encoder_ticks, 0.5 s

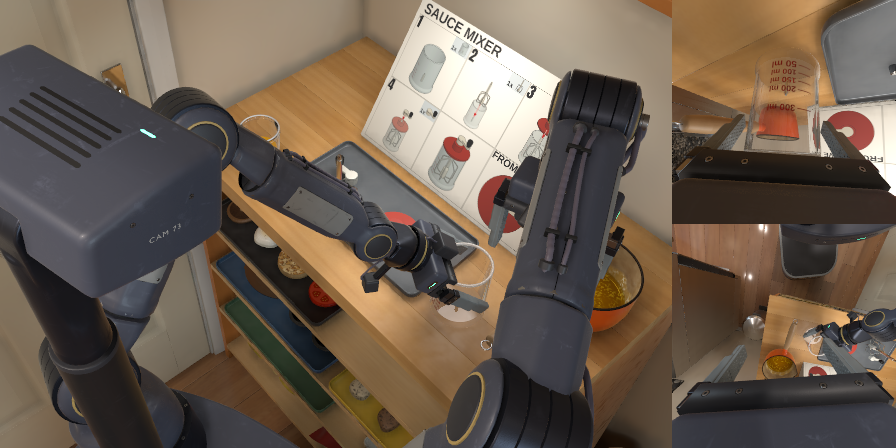R joints -8 8 9 72 -21 105 12, 405 -246 369, 0 0 -100, 0 100 0, 110. L joints -26 49 3 99 -11 -5 -16, 547 -125 82, 51 -57 -64, 75 66 0, 110. Torso joints 527. Base. Camera -186 -328 1065, 55 34 -76, 53 -85 0
1956,2140,2148,2871,1808,3238,2188,110,1753,2602,2078,3176,1923,1995,1863,110,527,0,0,2048

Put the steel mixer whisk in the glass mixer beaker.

1935,2162,2168,2914,1818,3151,2198,96,1763,2542,2086,3228,1921,2004,1863,110,527,0,0,2048
